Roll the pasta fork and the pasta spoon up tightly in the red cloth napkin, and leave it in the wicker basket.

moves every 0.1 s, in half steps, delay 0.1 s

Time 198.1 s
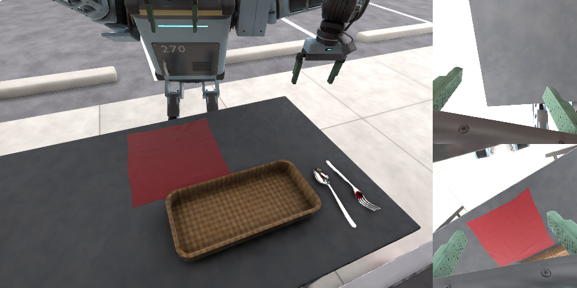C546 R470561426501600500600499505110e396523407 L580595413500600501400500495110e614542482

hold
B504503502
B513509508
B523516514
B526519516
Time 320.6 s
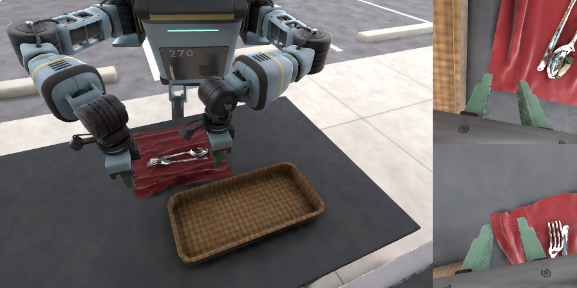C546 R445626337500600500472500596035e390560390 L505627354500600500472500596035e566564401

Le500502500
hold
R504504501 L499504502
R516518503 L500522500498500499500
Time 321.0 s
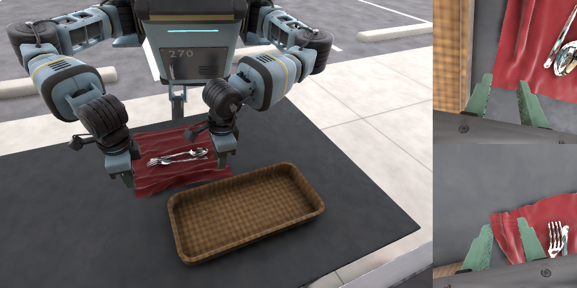C546 R445626337500600500472500596035e390560390 L505627354500600500472500596035e566565401

R530538506498500499500 L501544503
R532550506 L501554503498500499500
R528550505498500499500 L502550501
R518544504 L500542500
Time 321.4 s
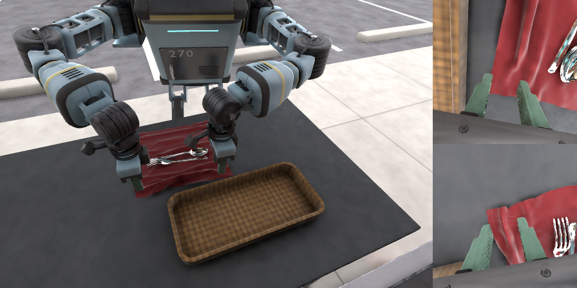C546 R450634338500600499472501596035e394565388 L505636355500600499472501596035e566570401

R506536500 L500532500
R502520501 L500518500
R502506501
R500506500
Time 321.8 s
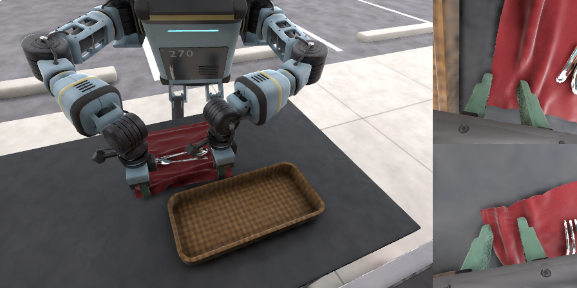C546 R452639338500600499472501596035e395567388 L505641355500600499472501596034e565572401

hold
R500506500500500500490 L500508500500500500490
R500506500500500500490 L500506500500498500490
R500506500502498501490 L502506501501498498490
L503506499503498499500
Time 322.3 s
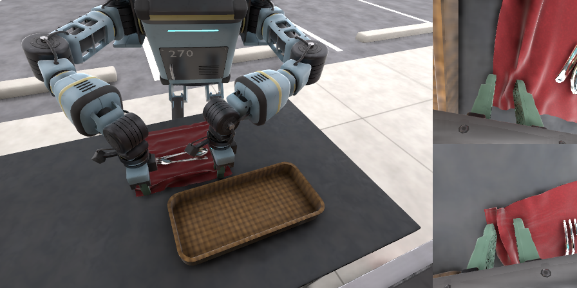C546 R452639338500600499472501596025e395567388 L505641355500600499472501596025e565572401

R500504500504498501492 L503506499504498501492
hold
R500506500504500501495 L502504501504500501494
R498506499502498501500 L502506501503498499500
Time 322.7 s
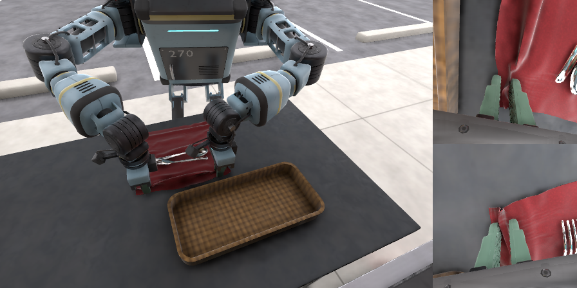C546 R452639338500600501471499596013e396567387 L505641355499600501471499596013e565573401

R498506499500498500500 L500506500498498499495
R497506501498498499500e498494499
L500504500498500499500
R498502499 L500502500
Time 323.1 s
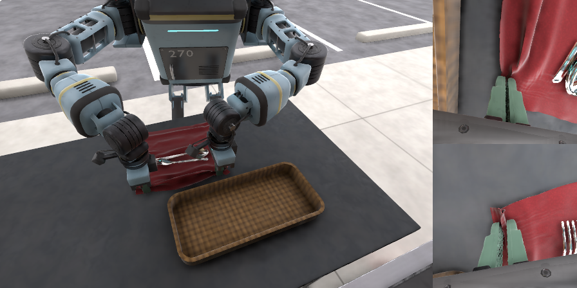C546 R452639338500600500469500595008e396566388 L505641355500600500470500595002e565573401

R498500499 L502500501500498500500
R500500500
hold
L500500500
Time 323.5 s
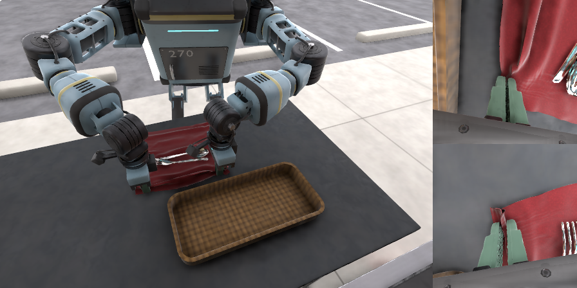C546 R452639338500600500469500595008e396566388 L505641355500600500469500595002e565573401

hold
R499496502 L500496500e495490496
R497472509492498497500 L497476508494500498500
R494448517485500495500 L494454517487500496500
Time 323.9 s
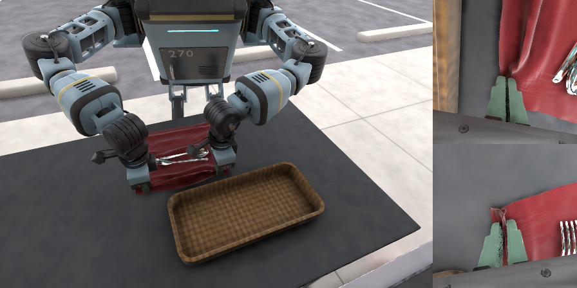C546 R452639339500600500469500595008e396566388 L505640355500600499469501595002e565572401

R489440532481500494500 L492446531479500493500
R486446548477500492500 L489454541477500492500
R483460558475500492500 L486466548475500492500
R481474563473500493500 L484478556473500491500
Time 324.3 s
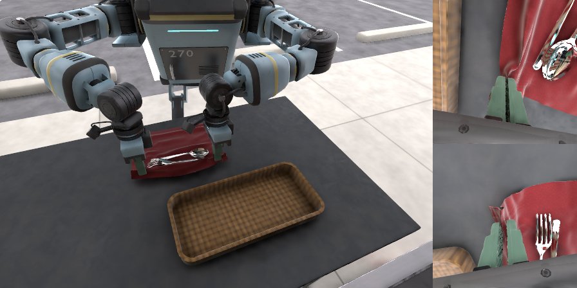C546 R450626346505599484469517594008e384559392 L503630362505599484470517594002e569565402

R479492569473500493500 L482494560471500492500e494476500
R481510572472500491500 L482508560471500492500e487488496
R482530566473498491500 L484524554473500491500e473504491
R485546558479498493500 L486540548477500492500
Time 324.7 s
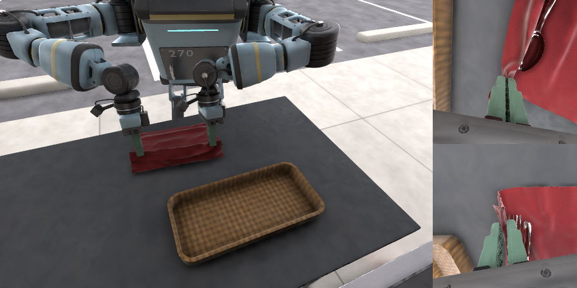C546 R445626361510592463471538588008e369557400 L500630374510592463471538588002e569560402

R489546545483500494500 L487540538481500494500
R493550535487500496512e475558517 L492542529487500496518
R496530518 L495526515
hold
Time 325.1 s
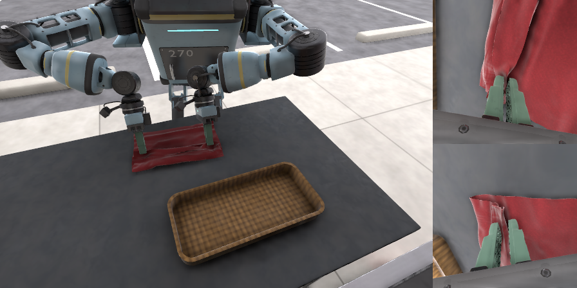C546 R443636370514587452473550582020e362568405 L497638382514587452473550582019e562566400

hold
R499496502502500501509 L499496502502500501510
R496480511508500503500e489502507 L496478513508500503500
R492462523515500505506e491496508 L492460529517500506505
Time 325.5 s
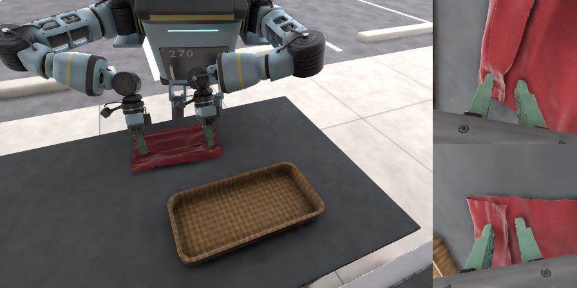C546 R443636370513587453472549583029e362568405 L497637383514587453473549583030e562566400

R491456541527502507500e499476502 L491452552529500508500
R489458558537502510500e503464497 L491462573539502511500
R489472572542502512500e511472493 L488478587544502513500
R489488577546502513500e516482489 L488490593545504511500
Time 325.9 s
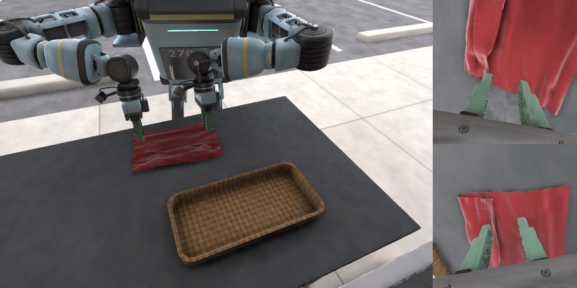C546 R440627380508596473471529591035e361564406 L495629395507596474471527592035e566562401

R491494566542502512500 L489496578539504509500
R494496551532504511500 L493498559531502508500
R497498528517502506500 L496500532517500506500
R499500510
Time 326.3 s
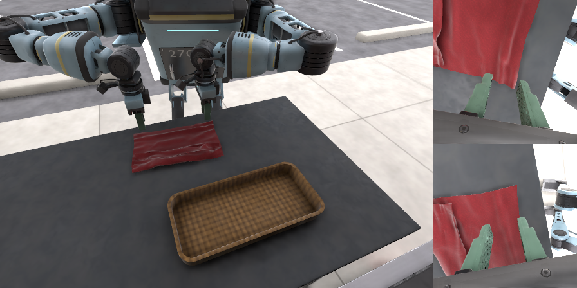C546 R439626393500600499472501596035e363562404 L493627410500600499472501596035e569565402

L499500502
hold
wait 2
R501502498
hold
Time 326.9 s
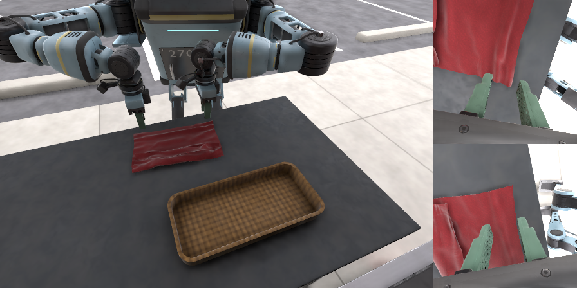C546 R439626393500600499472501596035e363562404 L493627411500600500472500596035e569566402

hold
hold
R499522497502500501500 L499524496502500501500
R500546494504500501500 L499546491504500501500
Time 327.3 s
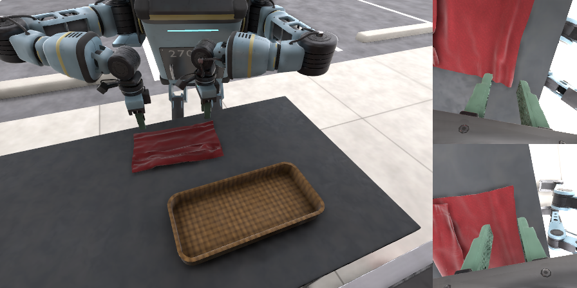C546 R439627393500600500472500596035e363563404 L493629410500600500472500596035e569567402

R500554494504500501500 L499552491e500524500
R499550496 L500546494502500501500
R498540499e505514497 L499540497
R498532499500500500500 L498532499
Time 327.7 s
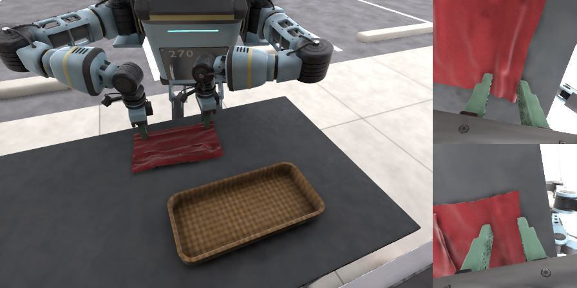C546 R439637392499600502472498596035e365567403 L493638409500600502472498596035e569571402

R501518498 L500518500
hold
hold
R499506502502500501490 L502506501500500500490
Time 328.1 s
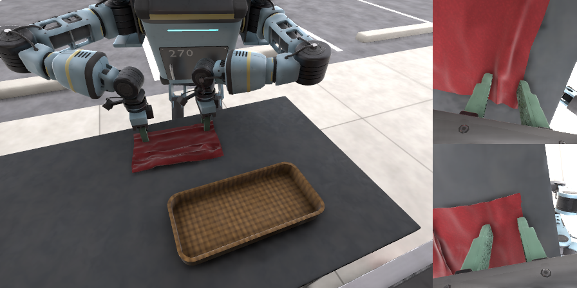C546 R439639392500600501472499596035e365568403 L492641409499600501472499596035e568573402

R499506502500500500490 L500506500500500500490
R500506500498498499490 L500506500498498499490
R499506502498498499490 L500506500498498499490
L502506501496498499500
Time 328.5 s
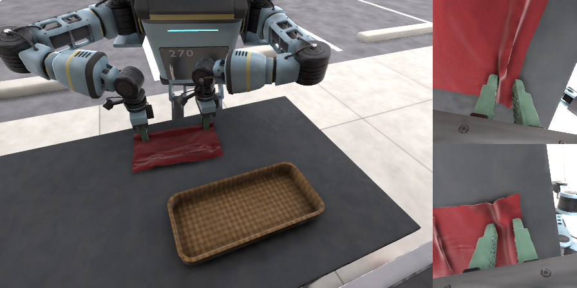C546 R439640392500600499471501596017e365568403 L492641409499600500471500596016e568573402

R498506499498498499492 L503506499497498497492
R498506499500498500493 L503506499501498498492
R498506499502498501495
R498506499504498501500 L501506498504500501500
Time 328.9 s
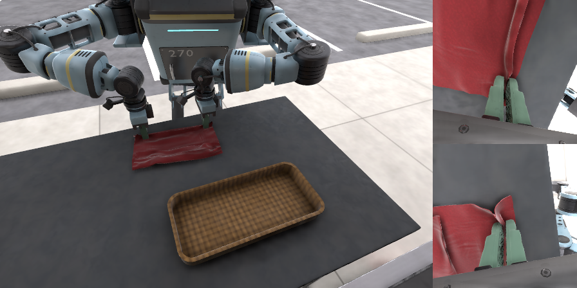C546 R439640392500600499470501595006e364569403 L492641409500600499470501595005e568573402

R499504502504500501500 L500506500504498501495
R499502502502500501500 L502504501
R498500499500498500500 L502502501
L502500501498500499500
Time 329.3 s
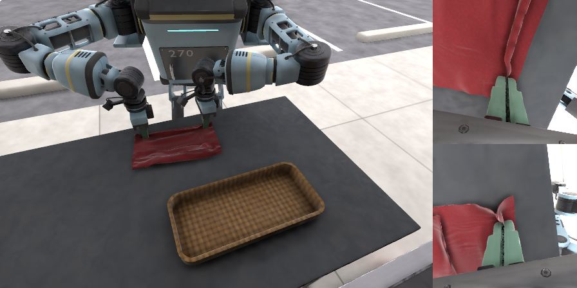C546 R439640392500600501469499595002e365569403 L492641409499600501469499595002e568573402

hold
hold
hold
R502468494 L502468494
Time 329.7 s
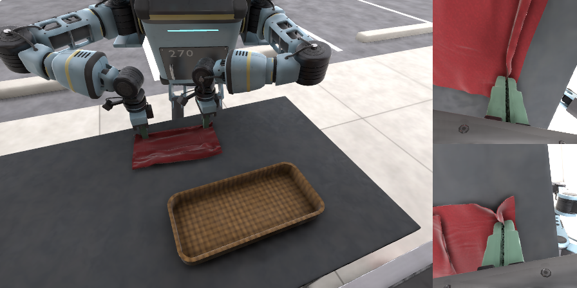C546 R439640392500600501469500595002e364568403 L493641409499600500469500595002e569573402

R506434483 L506434483503500499500
R509414465502500501500 L509414465
R515414448503500503500e522456484 L515414448504500501500
R521426429505500504500e537458476 L522426427506500502500e520456509
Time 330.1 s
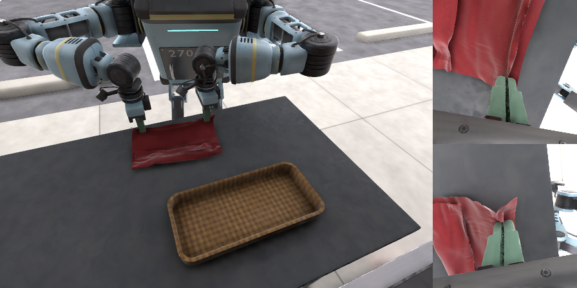C546 R440626387500600501469499595002e365563403 L494627404500600501469499595002e570567403

R526446414506500502500e550468470 L527444412508500503500
R528470402506500502500 L528468402506500502500
R529496398506500502500 L529496398506500502500
R529524400508500503500 L529524400508500503500
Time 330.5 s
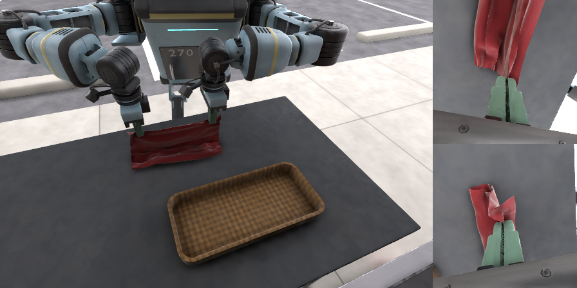C546 R446615368498600506469493595002e375557397 L500617385498600506469494595002e574560404

R526546408508500503500 L526546408508500503500
R521570423508500503500 L521570423508500503500
R516584438507500504500 L517582436508500503500
R511582459505500504500 L512582458506500502500e475540492
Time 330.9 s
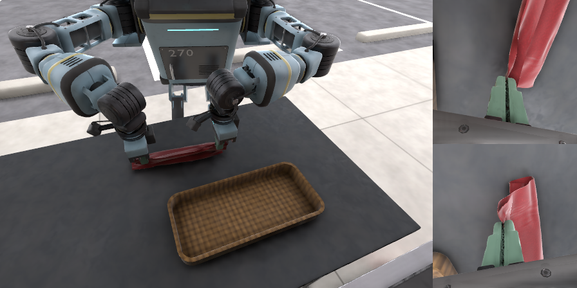C546 R451626350497599513469486594002e390562389 L505628366496599513469486594002e571567403

R506568475506500502518 L506570475506500502518
R501542490 L503540491
L501514498
hold
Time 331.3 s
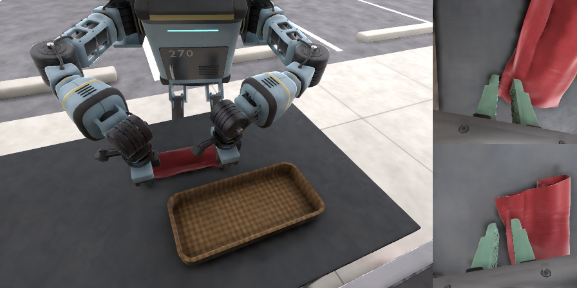C546 R452638345495598517469482593020e399570387 L507639361495598517470482594020e567574402

R500496500497500501504 L499496502498500499504
R501472498496500501500 L499472497496500499500
R496448499492500497507 L498448499492500497507
R477440520489502496500 L491440522489502496500
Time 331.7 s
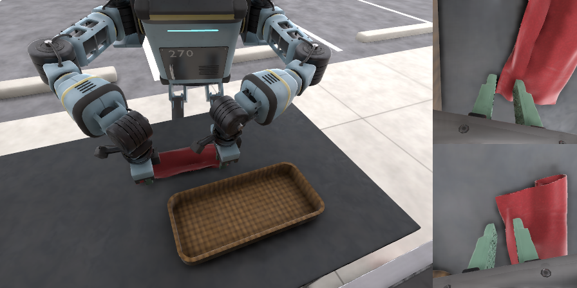C546 R453634345495599515469485594030e399569387 L506636361495599515470484594030e567573402

R457450541487504496504e415460527 L482448549487504496504
R450468551489504496500 L476466560489504496500
R455486546492504497500 L477486556492502497500e509482503
R474498527 L487498534496502499500
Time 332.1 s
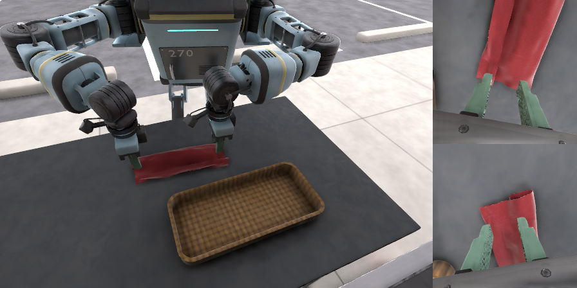C546 R443625354498600505471495596035e380561393 L502626372499600505472494596035e572566403

L496500511
hold
hold
R501524504500500500503 L499524502500500500504
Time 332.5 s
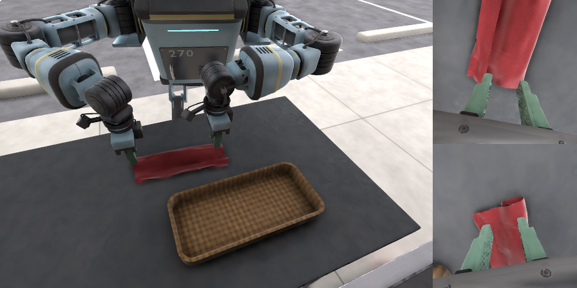C546 R442625355498600505472495596035e379561394 L502626374499600505472495596035e572566403

R501548509500500500504 L499548502500500500506
R502558507 L502558501
R503552505 L503552499
R499544502 L502544501
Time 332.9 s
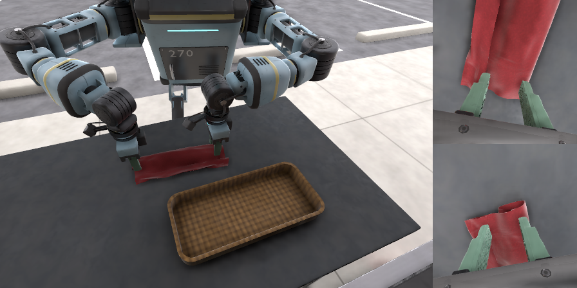C546 R442634356498600505472495596039e379565394 L502635374499600505472495596041e572570403

R499534502500500500494 L499534502500500500494
R500518500 L498518499
R500506500502500501490 L500506500502498501490
R499508502500498500500 L499506502502498501500
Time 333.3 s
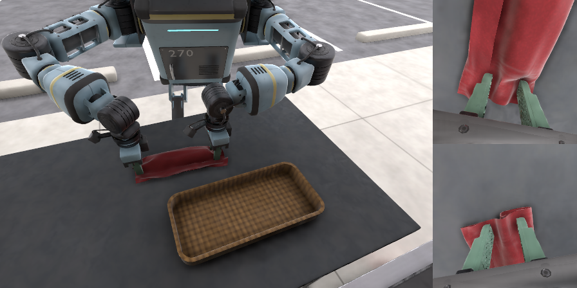C546 R442639357498600505472495596025e380568394 L502641374498600505472495596028e571574404

R499506502500498500492 L500506500500498500490
L501506503502500501490
R498506499506500500494 L502506501506500500495
R498506499504500501500 L502506501504498499500
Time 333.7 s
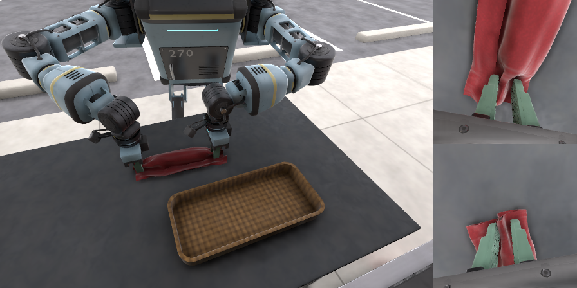C546 R442639357498600505471495595012e379568394 L502641374498600505471494596015e571574404

R498506499500498500495 L500506500500498500493
R498506499 L502506501500500500493
R498506499500500500495 L502504501
R498504499 L502504501501498498495
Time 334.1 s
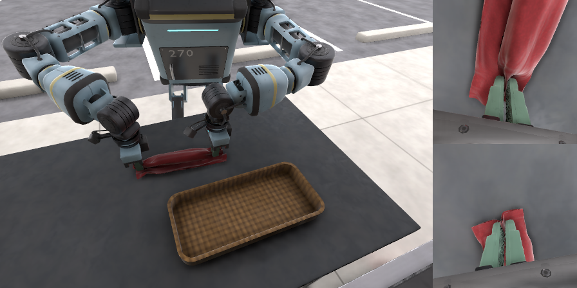C546 R442639357499600506470494595003e380569394 L502641374498600506471494595005e571574404

R498502499497498501500 L500502500498498499500e499490497
R499500497 L501498498e499488497
R498498499 L503496499498498499500e500496500
R498498499
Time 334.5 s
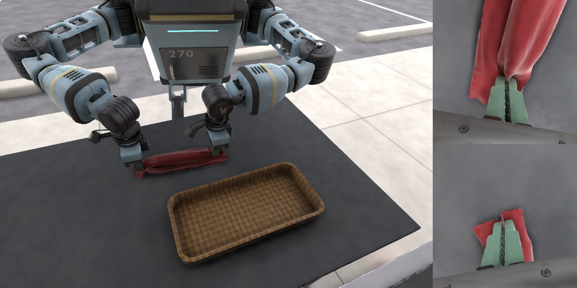C546 R442639357498600505469495595003e379568394 L502640374498600505469495595003e571573403

R498500499
hold
hold
R503482497498500499500 L503482499
R506464496496500499500 L507464498496500499500
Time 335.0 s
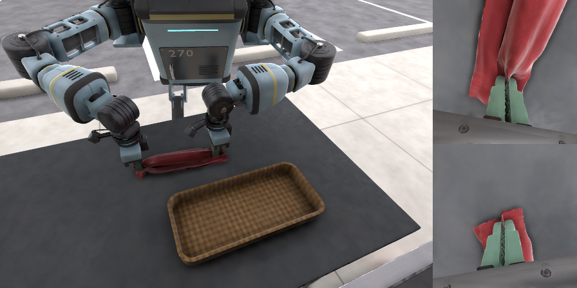C546 R442638357498600505469495595003e379568394 L502640374498600505469495595003e572572404

R508454494494498498500 L508452496494500498500
R508454494 L508454496496500499500
R508452494496500499500 L508454496497500497500
R508458496496500499500 L507458498496498499500
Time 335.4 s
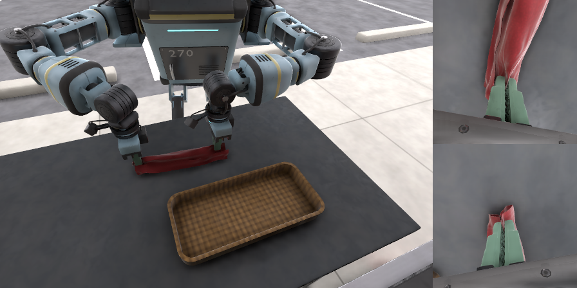C546 R444629356499600502468498595003e379563394 L503630373499600501469498595003e574567404

R505474497 L504472499
L502492501500500500500
hold
hold
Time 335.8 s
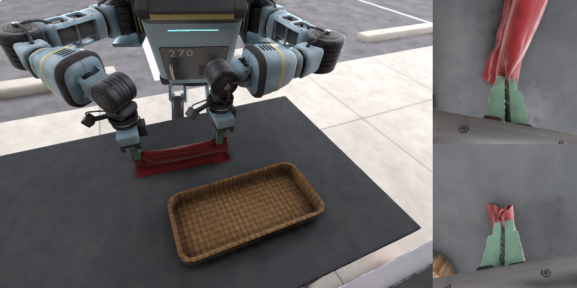C546 R445624355500600500468500595003e379562394 L504626373500600500468500595003e574566404

hold
hold
hold
R497500501 L499500502
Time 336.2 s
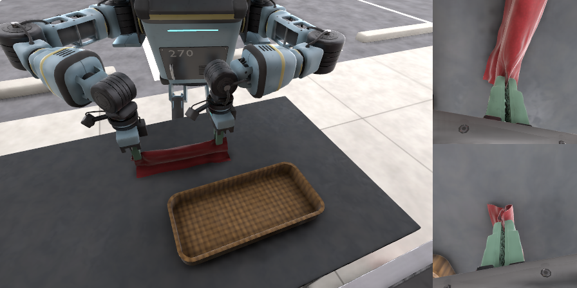C546 R445624355500600500468500595003e379562394 L504626373500600500468500595003e574566404

hold
hold
hold
R519480494494500498500e510482495 L516480495494500498500e515480507
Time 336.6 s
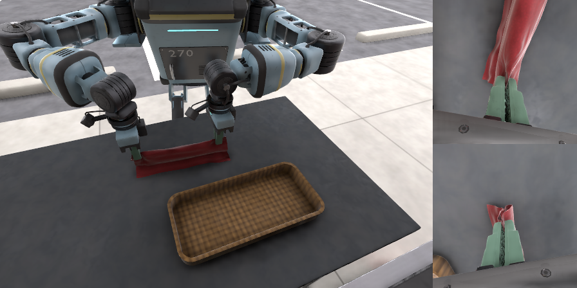C546 R445624355500600500468500595003e379562394 L504626373500600500468500595003e574566404

R536460487489498496500 L535460490489498496500e529466514
R552446483484496497500 L550446489485498495500
R561448480480498496500 L559448488483498494500
R571458477478498495500 L569458483479496493500
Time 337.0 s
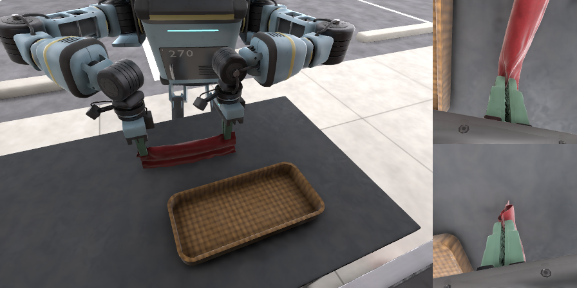C546 R453616353502600492467509594003e382558393 L512617371503600491468509594003e579560407

R578470473477496492500 L578470481477496494500
R585482471475494492500 L582482481475496494500
R587490467473496493500 L583490477473496493500e557490544
R582500462471496492500e558498485 L578498467473496493500e531490527
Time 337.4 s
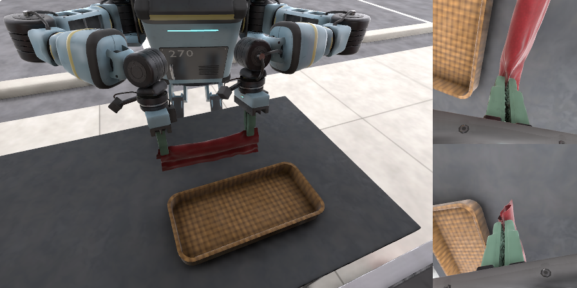C546 R470610347507596475465526590003e393555389 L528612367507596474466527590003e592557415

R573504450471496492500 L572502454473496493500
R559506435475498494500 L560506440475498494500
R546516425477500494500 L548514432477500494500
R533516427481500494500 L531514430481500494500
